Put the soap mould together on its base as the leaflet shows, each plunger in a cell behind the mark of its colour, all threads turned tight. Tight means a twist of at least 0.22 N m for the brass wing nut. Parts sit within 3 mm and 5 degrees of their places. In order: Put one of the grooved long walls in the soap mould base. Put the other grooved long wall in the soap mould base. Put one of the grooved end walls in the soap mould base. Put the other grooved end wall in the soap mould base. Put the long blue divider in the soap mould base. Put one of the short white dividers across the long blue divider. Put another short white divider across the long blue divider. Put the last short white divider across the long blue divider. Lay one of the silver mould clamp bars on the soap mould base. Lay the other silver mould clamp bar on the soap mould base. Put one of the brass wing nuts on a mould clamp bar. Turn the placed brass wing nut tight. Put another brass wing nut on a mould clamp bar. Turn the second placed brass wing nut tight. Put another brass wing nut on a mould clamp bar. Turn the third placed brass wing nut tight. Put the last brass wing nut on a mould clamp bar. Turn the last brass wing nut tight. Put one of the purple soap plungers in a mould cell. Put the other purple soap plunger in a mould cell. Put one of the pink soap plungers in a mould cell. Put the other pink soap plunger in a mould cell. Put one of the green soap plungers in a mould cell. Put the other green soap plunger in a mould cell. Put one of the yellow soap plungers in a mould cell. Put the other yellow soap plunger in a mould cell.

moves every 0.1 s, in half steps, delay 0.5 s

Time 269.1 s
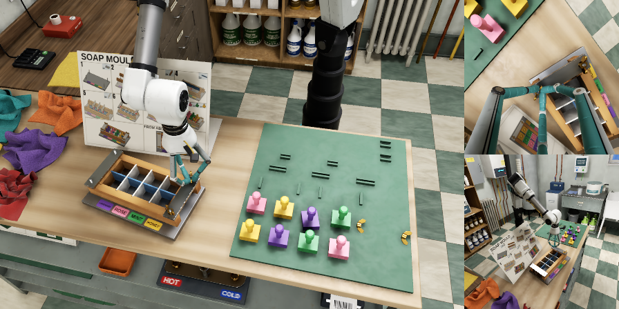C550 R455708405500600500400500498002t500489697i504501694m497505695e464579478

R501498513500638500500t500498501i504503502m490500503
R503498512500638500500i503502502m490500503
R504500511500638500500i503502501
R507500509500638500500t500501500m494500502
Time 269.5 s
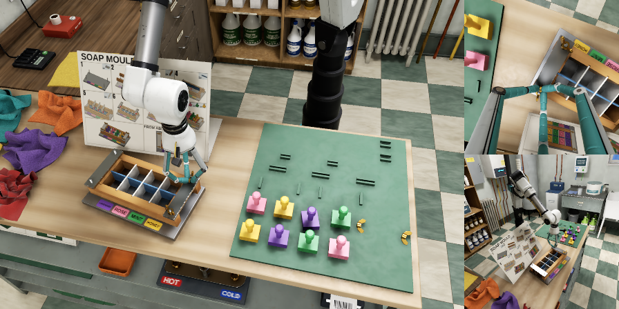C550 R454708406500600500416500554005t500488698i508503696m498506695e468575475

R507500509500638500500e546482450
R509500508500638500500t500501500i501501500
R510500507500636500500t500501500m494499501
R511500505500636500500
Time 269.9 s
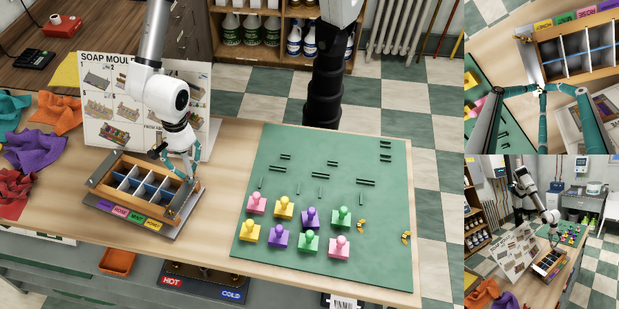C550 R454707408500600500476500597015t500484699i512507699m492508697e473570470

R509500504500638500500t500504499i499499500m495497501
R510500502500638500500t500506498i496498499m496495500
R510498502500638500500t500507498i495497498m496495500
R510498502500632500500i497498499
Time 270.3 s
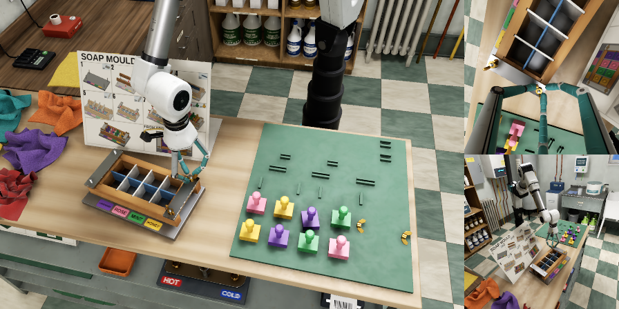C550 R455708409500600500549500587018t500482700i514508699m493510698e481565464

R507498505501596498500
R506500507501556498500
hold
Rm488493503
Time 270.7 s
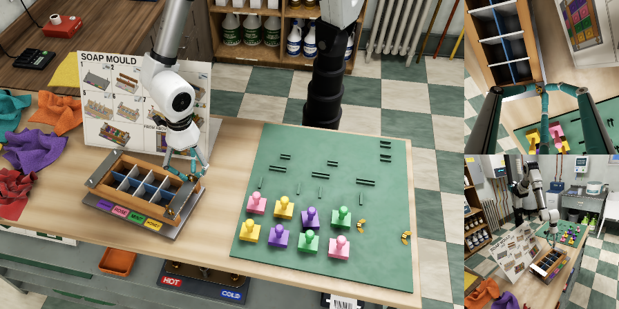C550 R457708409500600499595500531017t500481700i512507698m497511696e489562457

Ri500501500
Rt500507498i501501500
R500496504500500500500t500506499i501501501m487494503
hold
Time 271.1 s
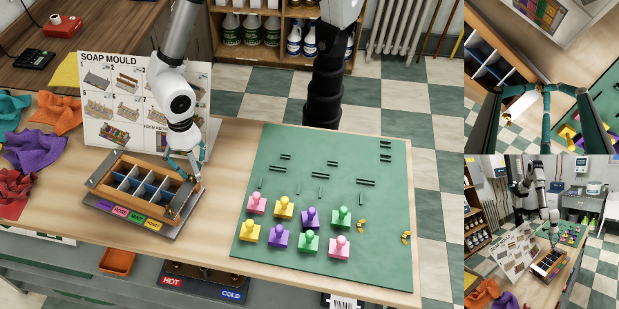C550 R457708408500600499598500482017t500480700i511506698m501513695e495561451

hold
hold
R500498504500500500500
hold
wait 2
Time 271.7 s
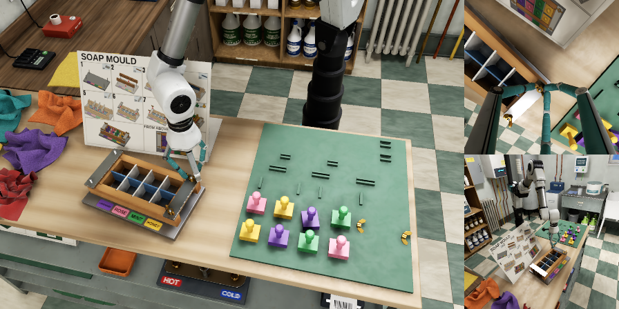C550 R457708407499600499598501481018t500480700i512507699m502513695e496561451

Ri499500500m489496503
R503498508501496498500i500500499
R506496511503492497500t500503499i502501500m487497503
R505490513503486497500t500501499i504502501m485498504
R508478512503480499500t500501499i504502501m485499503
R517466507501472498500i503502501m483498504
R530456502500464500500m482496504
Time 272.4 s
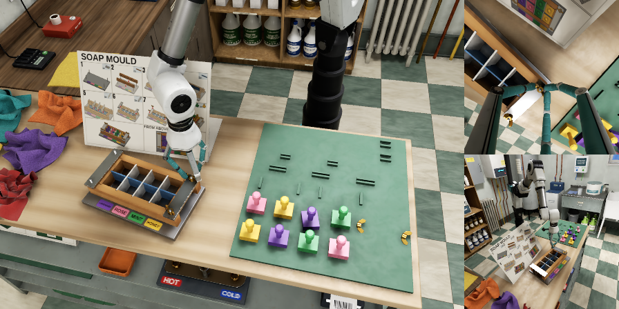C550 R457707407499600499598501481018t500481700i511507699m502514695e496561451

R557454490500456500500t500506498m487496502
R586460478500448500500t500505499m498497500
R612470464500436500500t500501500m503499499
R632482457500426500500t500499501
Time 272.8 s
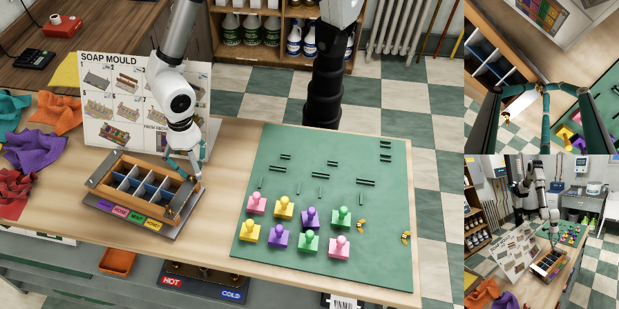C550 R457706408500600500599500489024t500478700i515509699m495515697e495561452

R645492452501418498500m503500500
R652496451501416498500
R654498451501414498500m501500500
R657496450500414500500
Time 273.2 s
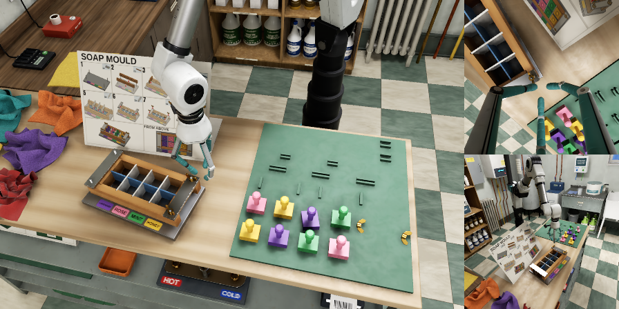C550 R466700406500600500599500513026t500483699i516509700m480510700e499556455

R657496450500414500500
R657496450500414500500
R656498452501414498500e510532461
R656498452499414497500e498540460
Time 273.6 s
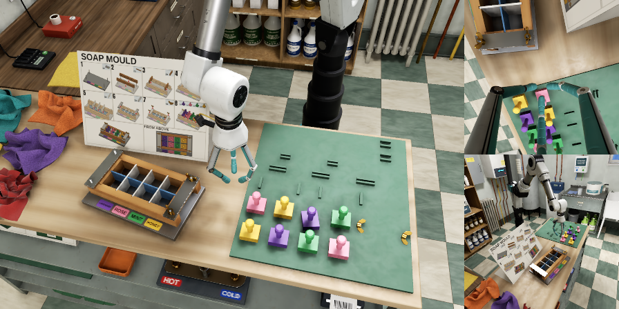C550 R489699398500600500584500554024t500482700i516509700m484509700e505553452

R654498451499416497500e489550454
R652496451499416497500
R655494450499416497500
R656496452499414497500
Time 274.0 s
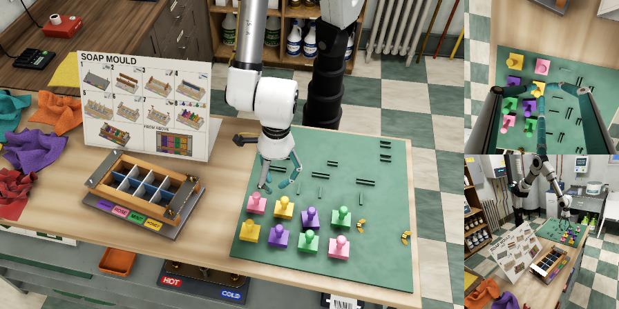C550 R513699390499600500550500586024t500482700i516509700m484509700e514553447

R656496452498414499500e538562438
R656496452498416499500
R654498451500416500500
R650498452501418498500
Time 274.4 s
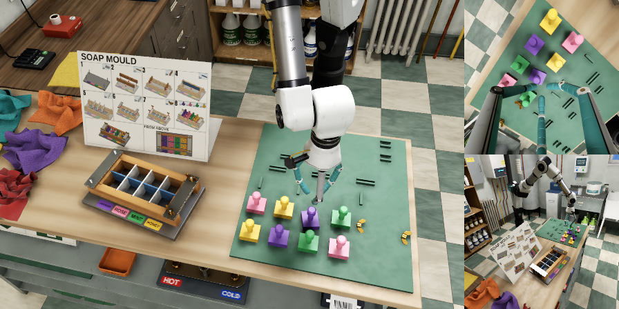C550 R538699381500600500505500600024t500482700i516509700m484509700e515559440

R638506458501424498500e563572445
R620516465499434497500e556572450
R592532474499450497500e546568459
R564546482499464497500
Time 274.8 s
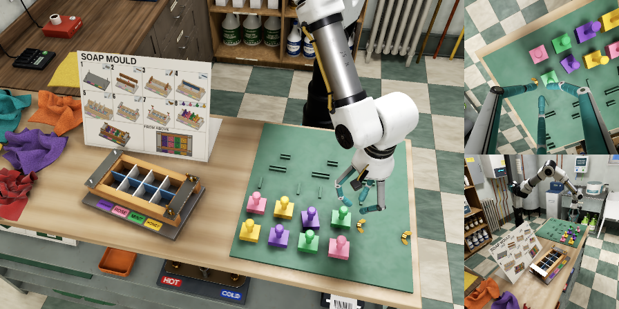C550 R566699372499600500454500589024t500482700i516509700m484509700e525568429

R539560491499478497500
R520568498
R506566502
R501558503
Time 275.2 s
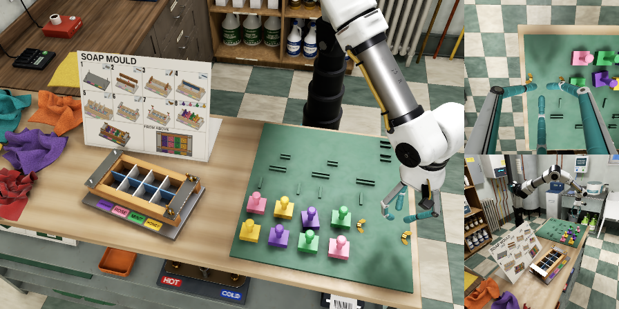C550 R584701365499600501426499567024t500482700i516509700m484509700e534576423

R498544504
R501530503
R500516504
hold
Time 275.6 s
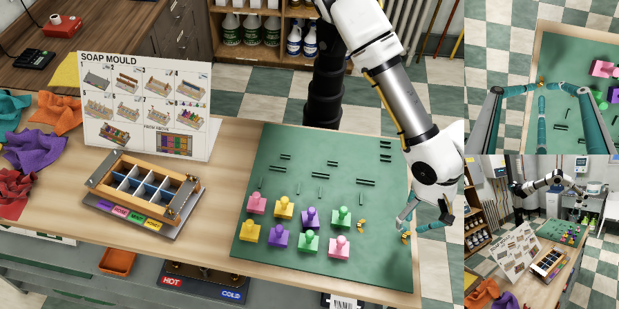C550 R591710363500600501418499557024t500482700i516509700m484509700e540584418

hold
hold
hold
hold
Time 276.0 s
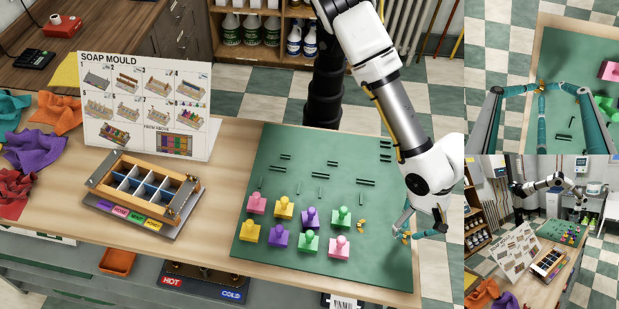C550 R591718363500600501418500557024t500482700i516509700m484509700e542589416

hold
R498496506
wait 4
R497500507499496502500
R493504510499492502500
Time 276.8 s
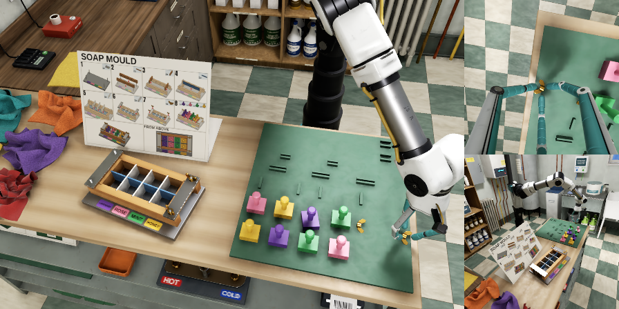C550 R591718364500600500418500557024t500482700i516509700m484509700e542589416

R493514510
R494520508500494500500
R492520509
R489514510
R485504513
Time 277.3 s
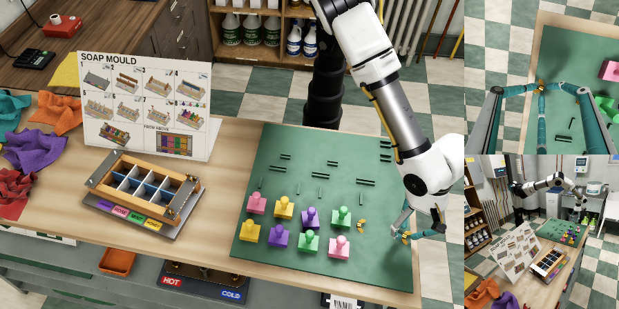C550 R590719364500600500418500557024t500482700i516509700m484509700e542589416

R483496514
R480490515
R479488517
R480484515
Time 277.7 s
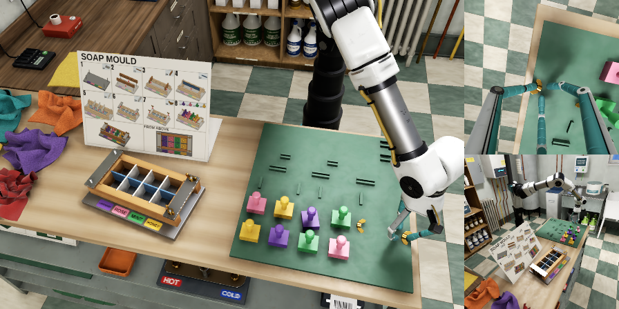C550 R589722365500600500416500554024t500482700i516509700m484509700e541590416

R485480513
R492474509
R501472503
R510476498
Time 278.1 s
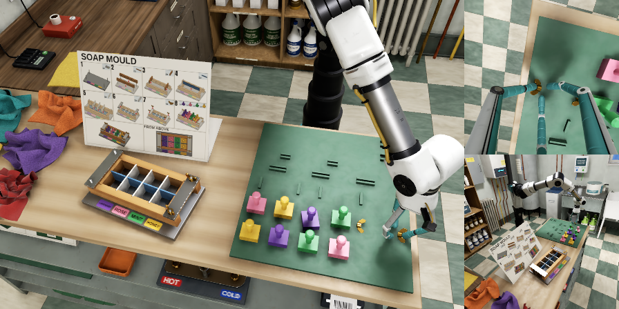C550 R586722367500600500416500554024t500481700i516509700m484509700e539590416

R516484494
R516492494
hold
R504496502
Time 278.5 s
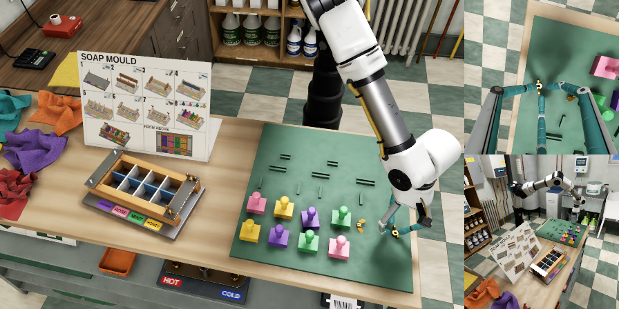C550 R584719368500600500416500554024t500482700i516509700m484509700e536587417

hold
hold
R498498504498486499500
R497498501500466500500
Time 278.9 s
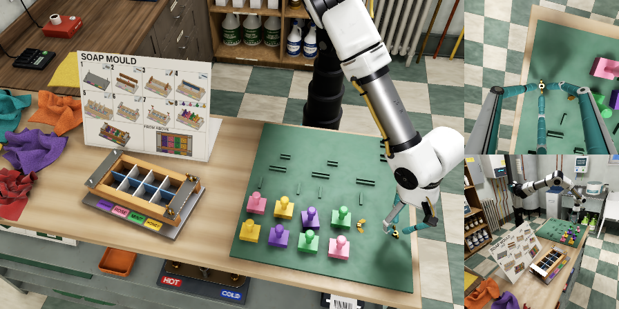C550 R586717367500600500416500554024t500482700i516509700m484509700e537586417

R497498501500438500500
R496500500500418500500
R496506500500420500500
R497514501500434500500
R499520502500460500500
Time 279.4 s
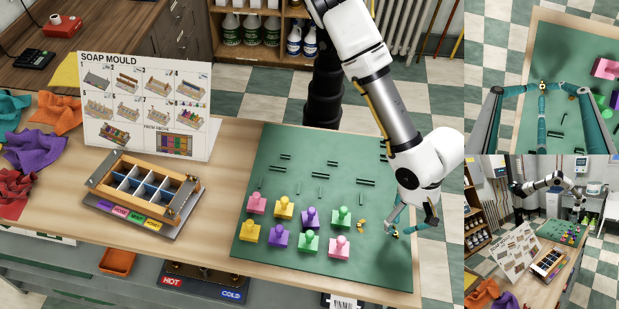C550 R586717367500600500415500553024t500482700i516509700m484509700e538587417

R499524502
R501522503498492499500
R500516504
R500508504
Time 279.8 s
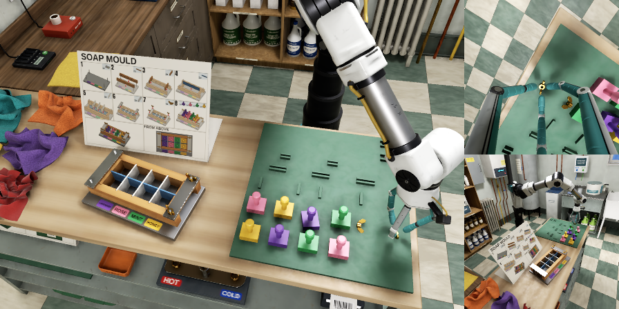C550 R586718366500600500402500518024t500482700i516509700m484509700e534589417

hold
hold
hold
Rt500508500i493496500m507496500
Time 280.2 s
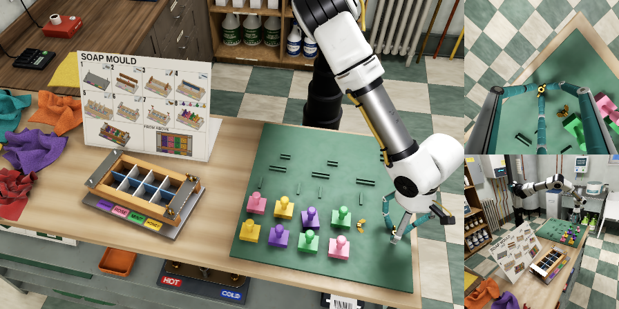C550 R586721366500600500400500500024t500482700i516509700m484509700e534593416

hold
Ri493496500m507496500
Rt500504499i494496499m506496499
Rt500505498i492494498m508494498
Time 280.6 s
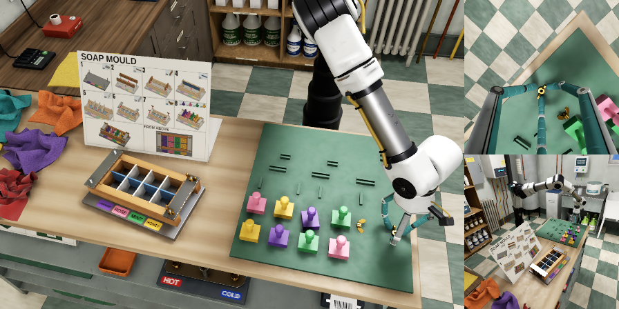C550 R586723366500600500400500500024t500482700i516509700m484509700e534593415

Rt500507497i491493497m509493497
Rt500509497i490492497m509492497
Rt500511497i490492496m510491496
Rt500512496i489492495m511490495
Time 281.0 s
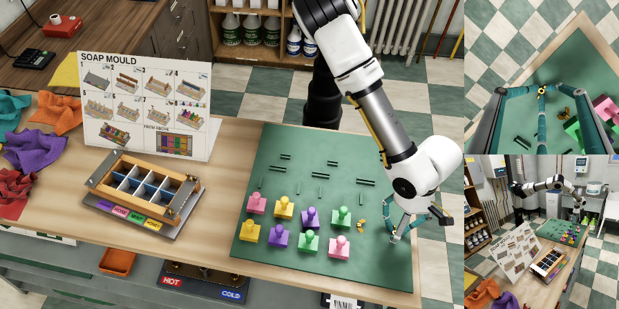C550 R586723366500600500400500500012t500487700i510507700m489507700e534593415

hold
hold
R498488504
R498474504
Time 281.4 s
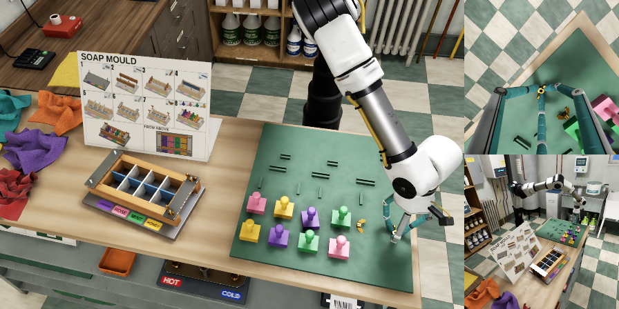C550 R586723366500600500400500500010t500487700i509505701m490506701e534593415

R499450502
R500430504
R501414503
R500406504
